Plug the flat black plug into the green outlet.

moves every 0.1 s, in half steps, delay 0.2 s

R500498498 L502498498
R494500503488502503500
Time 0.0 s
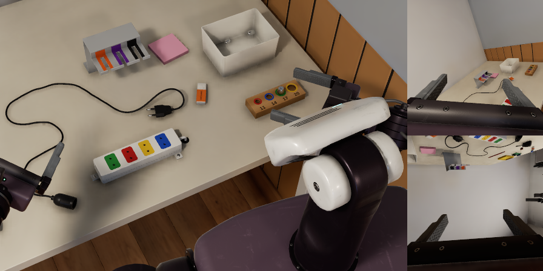C553 R541732451410507543456497410110e648741361 L430714414522507597588542477110e444748290

R483502510471504507496
R467506523451508511500 L500500498
R454508531432514513489
R448508536424518516500
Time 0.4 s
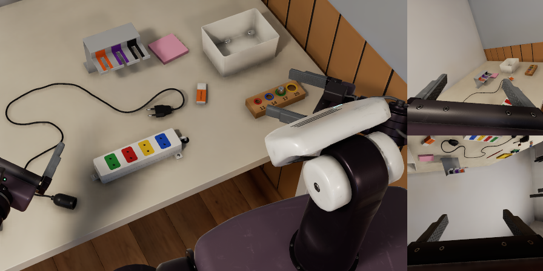C553 R538732453411511544455481413106e647742364 L430714414522507597588542477110e444748290

R446508536422520517492e437528581
R446510536424524518500
R444510534424528516491
R444512534426530516500
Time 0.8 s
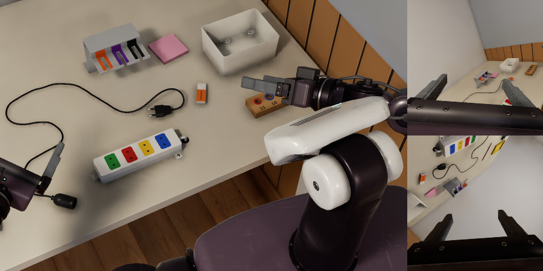C553 R526735461415526545451432445090e637747381 L430715415522507597588542477110e444748290

R446512536428532518492
R448512536428536518500
R448512534430538518492
R450514533430542516500e404494548
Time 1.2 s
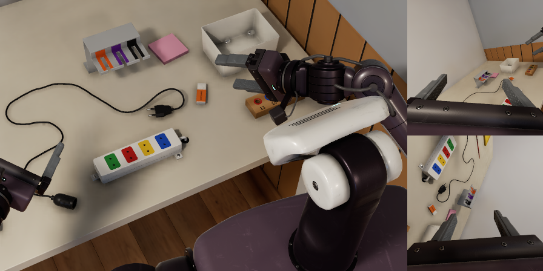C553 R513738470421541546455411503073e620750397 L430715414522507597588542477110e444748290

R452514533432544517492e403490540
R454516531436546517500
R458518530436550517500
R463518526438554515500
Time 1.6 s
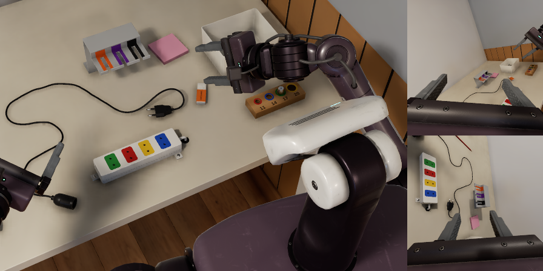C553 R502741478429555544477423559057e600749408 L430715414522507597588542477110e444748290

R465520524440554515500
R469522523442556516500
R473522521444560514500
R480522516450556513500
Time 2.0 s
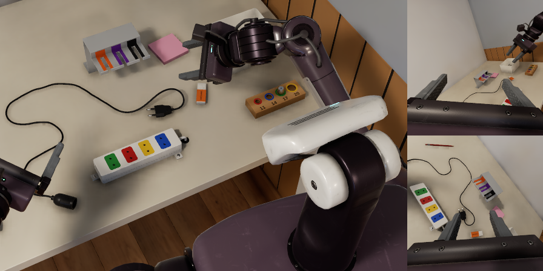C553 R493746484439568542516459590057e582744412 L430715414522507597588542477110e444748290

R487520511461550510500
R491518507471540507500
R493516505481526506500
R498510502490514503500
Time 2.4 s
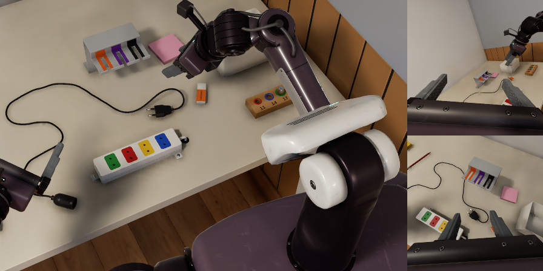C553 R488751488450577539554493584057e569740413 L430715414522507597588542477110e444748290

R502504500
hold
hold
hold
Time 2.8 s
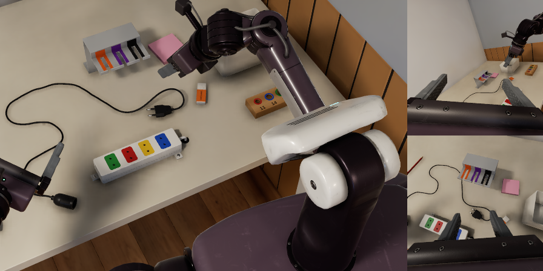C553 R487754488452579538562500579057e566739412 L430715414522507597588542477110e445748290

hold
R504496498
R506496497
R504496496
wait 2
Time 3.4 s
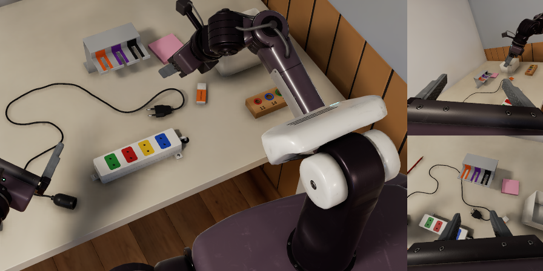C553 R487753488452579538562500579057e566739412 L430715414522507597588542477110e444748290

hold
R502506498e496508500 L502506498e496508504
R502520498e496522500 L502520498e496522504
R504534498e500534500 L502534498e496534502
R504544498e504540500 L502544498e500540500
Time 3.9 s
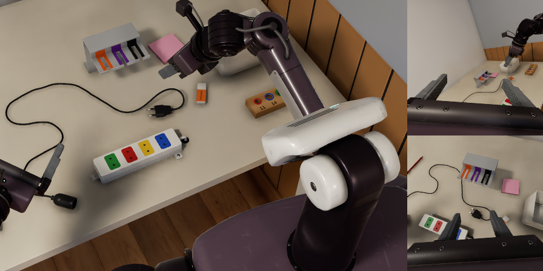C553 R487755488452579538562500579057e566740412 L430716414522507597588542477110e444749290

R502546498e504542500 L504546498e502542500
R502542498e504540502 L504544498e500540500
R502540498e502538502 L502540498e498540502
R502538498e500538502 L502536498e496538502
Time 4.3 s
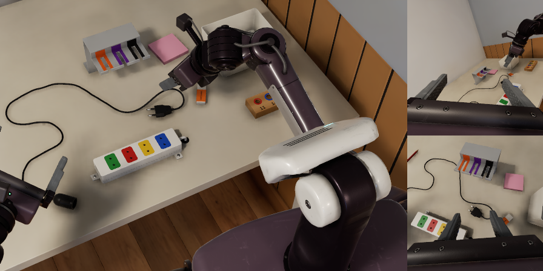C553 R487765488452579538562500579057e566749411 L430726414522507597588542477110e445758289

R502536498e500538502 L502536498e496538502
R504534498e500536502 L504536498e496540504
R502536498e500536502 L504536498e496540504
R502538498e500538502 L502538498e496540502
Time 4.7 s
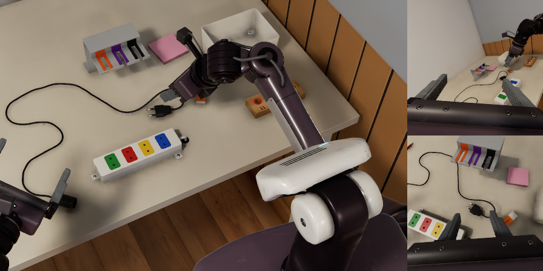C553 R487774488452579538562500579057e566758411 L430735414522507597588542477110e445766289

R502538498e500538502 L502538498e496540502
R502534498e498536504 L502534498e494538503
R502524498e494532503 L502524498e489536505
R502510498e496516504 L502510498e491520505
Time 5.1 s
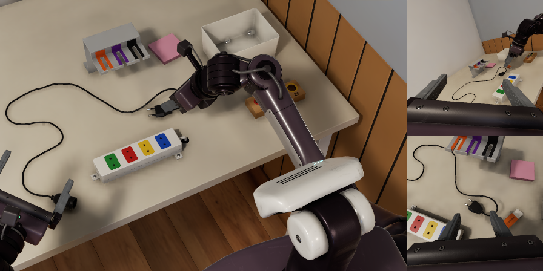C553 R487783488452579538562500579057e566767411 L430744414522507597588542477110e445775289

hold
hold
hold
R504500498
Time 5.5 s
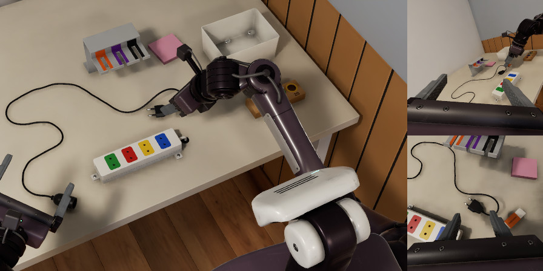C553 R487785488452579538562500579057e565771412 L429746414522507597588542477110e444780290

hold
R500508500
R496518502
R491528507500500502500
R485534512
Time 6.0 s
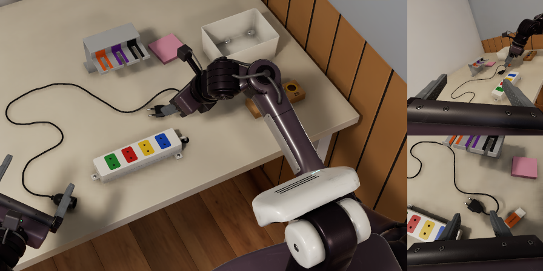C553 R487786488452579538562500579057e566772412 L430746414522507597588542477110e444780290

R482538514
R482536514
R485530512
R489522509
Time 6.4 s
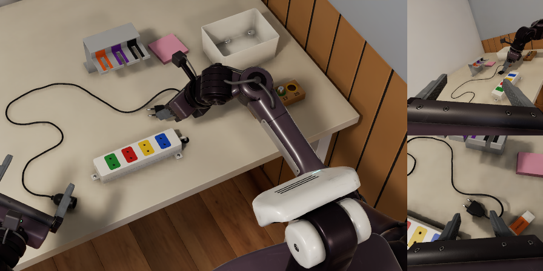C553 R483793491451579538562500579057e568771412 L430746414522507597588542477110e444780290

R493514505
R498508504
hold
hold
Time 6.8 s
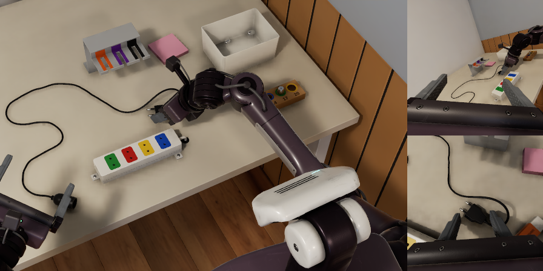C553 R480799494451579538562500579057e567770413 L429746414522507597588542477110e444780290

R502498496500500500460
R502500498500500500460
R502498498500500500460
R502498498
R502498498500500500490
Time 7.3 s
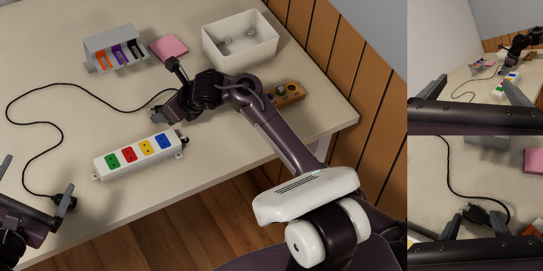C553 R480800494451579538562500579057e567770413 L430746414522507597588542477110e444780290

R502498498500500500490
R502498498500500500490
R502498498500500500490
hold
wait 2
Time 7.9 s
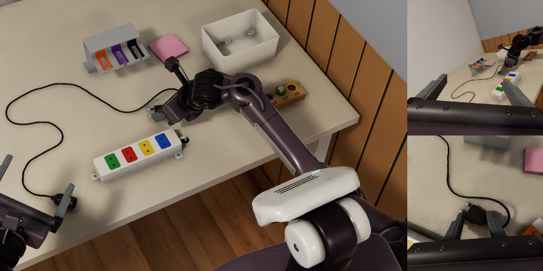C553 R480800494452579538562500579044e567770414 L430746414522507597588542477110e444780290

hold
R513498493500502500500
R527496489
R540496482500502502500
R551496479500504502500
R557498476500506500500
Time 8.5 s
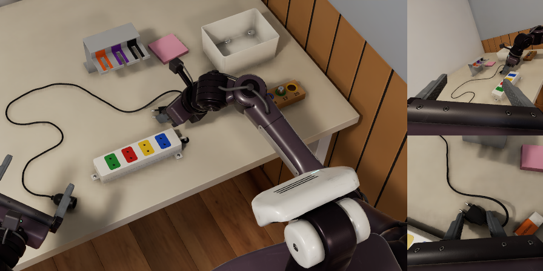C553 R484799492452579538562500578044e569772413 L429746414522507597588542477110e444780290

R561500475500506500500
R557500476500504500500
R548500481500504500500
R536500486
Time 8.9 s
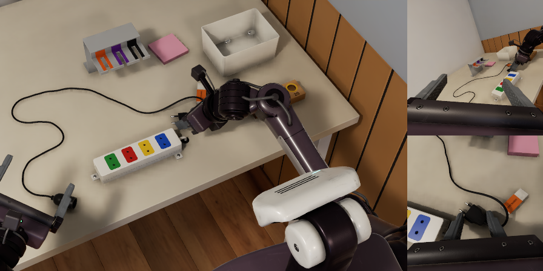C553 R496799487453578540566500576044e575780407 L430746414522507597588542477110e444780290

R523500491
R513500495
R504500496500502500500
R502498498
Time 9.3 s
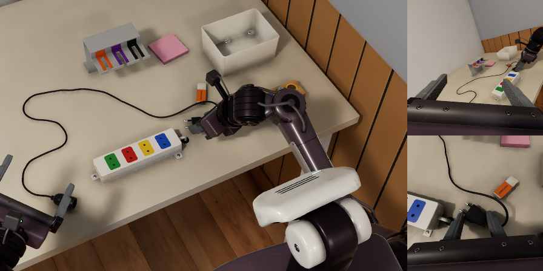C553 R502799485454579541567500575044e578784403 L430746414522507597588542477110e444780290

hold
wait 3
R500496500
hold
hold
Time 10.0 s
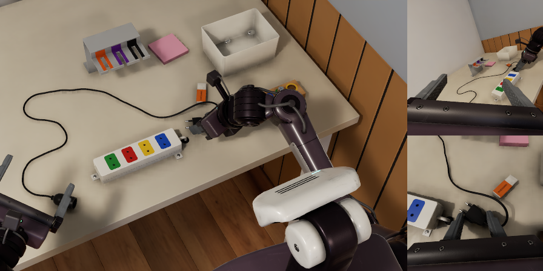C553 R503800485454579541567500574044e578784403 L430746414522507597588542477110e444780290

hold
R502500498500500500510
R502500498500500500508
hold
hold
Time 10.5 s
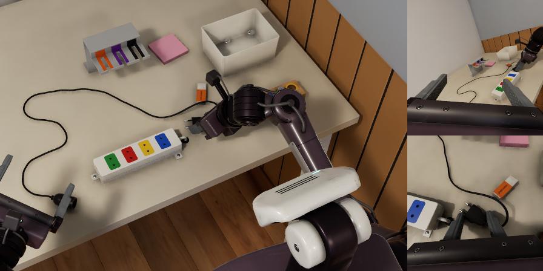C553 R502800485454579541567500574044e578784403 L430746414522507597588542477110e444780290

hold
hold
R502498498500496500500
R500496498500490500500
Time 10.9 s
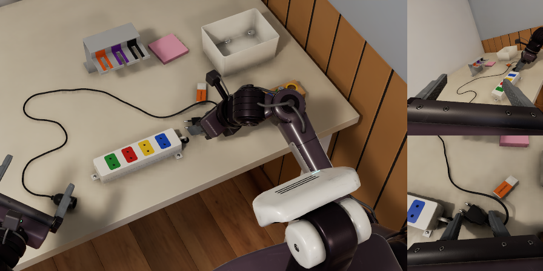C553 R502800485454579541567500574052e578784403 L430746414522507597588542477110e444780290

R500496500500482500496
R498498500500468500500
R498496498498458500496
R500496498498450498500
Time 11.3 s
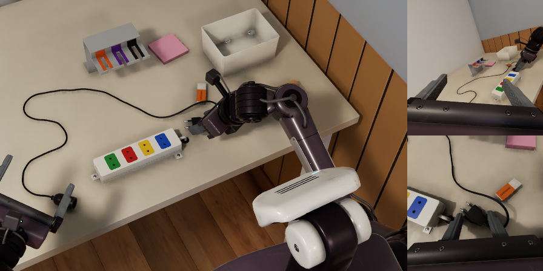C553 R502799485450579536559500581048e577783405 L430746414522507597588542477110e444780290

R500496498500446498497
R496498498500444500500e515426562
R496500498500446500500e527410567
R504500500500454500500e518406558
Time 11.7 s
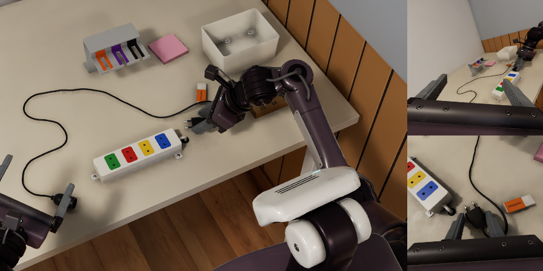C553 R501799485441579514524500597041e576773414 L430746414522507597588542477110e444780290

R506500499498466500500e500418540
R506498499500478500500
R504498500500488500500
R502498498500494500500
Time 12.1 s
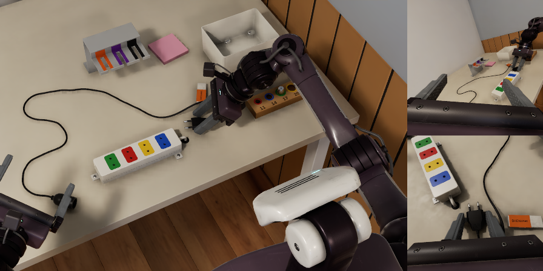C553 R501800485440580495492501600041e579755425 L430746414522507597588542477110e444780290

hold
hold
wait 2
Re502490504
R502500496
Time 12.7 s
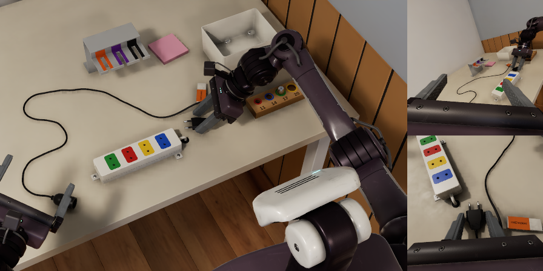C553 R501799485440580492488500599041e578751427 L430746414522507597588542477110e444780290

hold
hold
hold
R502498496500498500460
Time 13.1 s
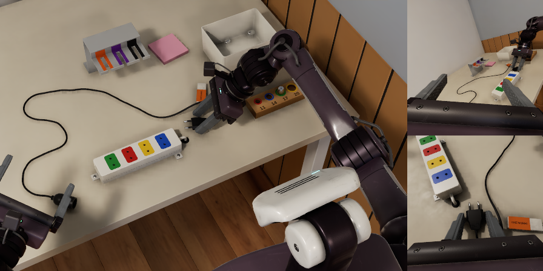C553 R501800485440580493488500599041e579750427 L430746414522507597588542477110e444780290

hold
R500498496500498500500
hold
hold
hold
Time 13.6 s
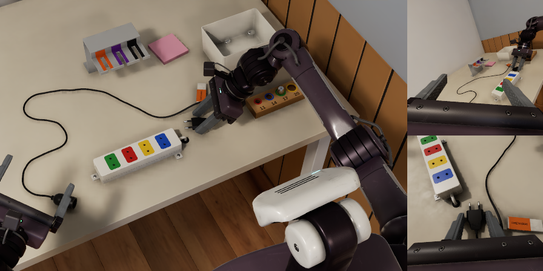C553 R501800485440580492487501599041e578750427 L430746414522507597588542477110e444780290

hold
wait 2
R500486496e502484504
R497470494502498500500e507474509
R489454487506492501500e509468511
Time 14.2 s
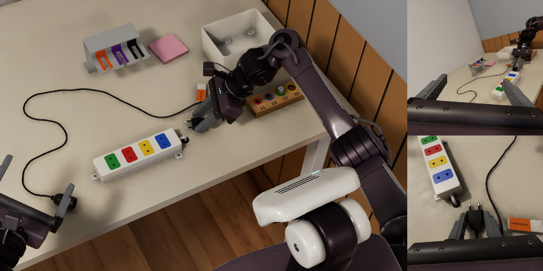C553 R500799485440580491487501599033e578749427 L430746414522507597588542477110e444780290

R477448475512482503500e505470511
R456444461525462509500e503468510
R437448447535444512500e495464506
R428460438539440512500e489464505
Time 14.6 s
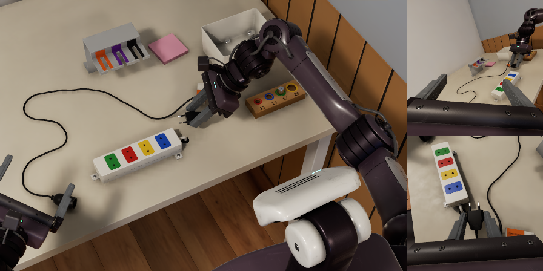C553 R496790481440579491476493597033e581744429 L430746414522507597588542477110e444780290

R423472435539442514500e486468502
R421480433537444514500e476474499
R421486433537446514500e464484494
R419490433536448516500e459490491
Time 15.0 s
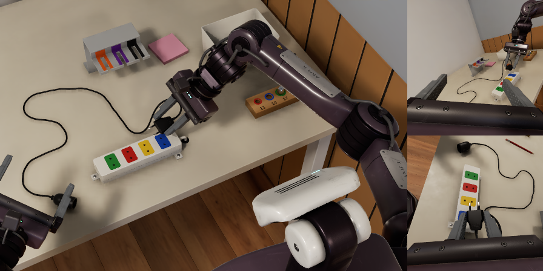C553 R479782468437577486440463571033e580737431 L429746414522507597588542477110e444780290

R419494433538448518500
R421500433540444519500
R425502435544442519500
R436506445548440521500
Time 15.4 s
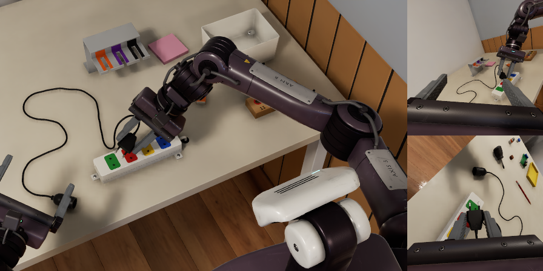C553 R461781453435574482424441528033e571734429 L430746414522507597588542477110e444780290

R449506454548438523500
R471504475549438526500
R491502491549438528500
R507500507549438528500
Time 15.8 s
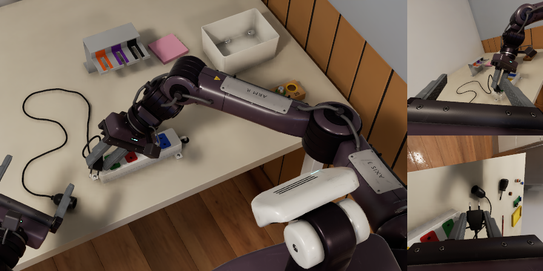C553 R447782442433571476436430469033e562732426 L429746414522507597588542477110e444780290

R514500518551440528500 L504498498
R517500524551440530500
R517500528551440530500
R517500528551442532500
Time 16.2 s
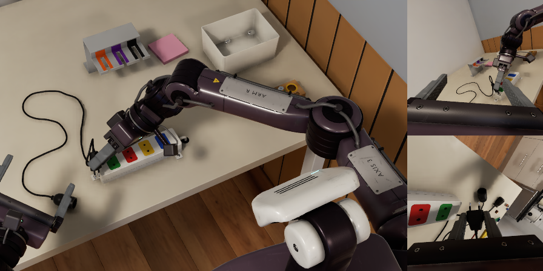C553 R448783445431567471476442422033e562729427 L430746414522507597588542477110e444780290

R517500524551444532500
R516500520545450529500
R511498511538458524500
R506500503528470519500
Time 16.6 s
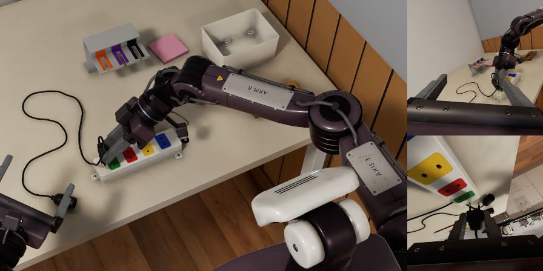C553 R451784451430563466525476406033e563725427 L430746414522507597588542477110e444780290

R504500498519482512500
R504498498509492507500
hold
R502498498500500500500
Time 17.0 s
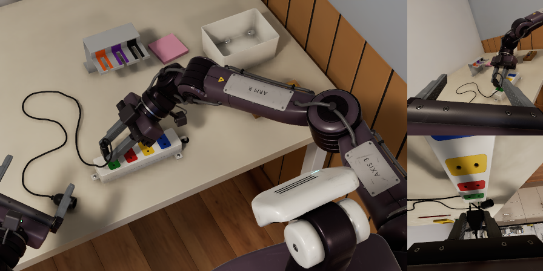C553 R452784452430561463545498411033e562724427 L430746414522507597588542477110e444780290

hold
hold
R504498498
R508498499
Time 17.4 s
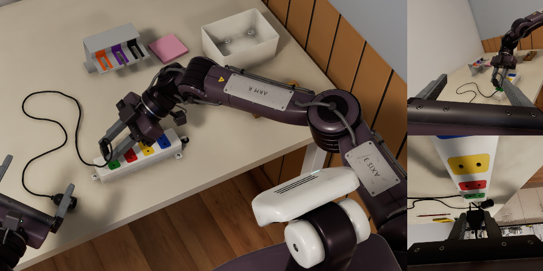C553 R451784452430561463546499411033e562724427 L430746414522507597588542477110e444780290

R512500499502500502500
R514500500
R514500502502500502500
R510502501
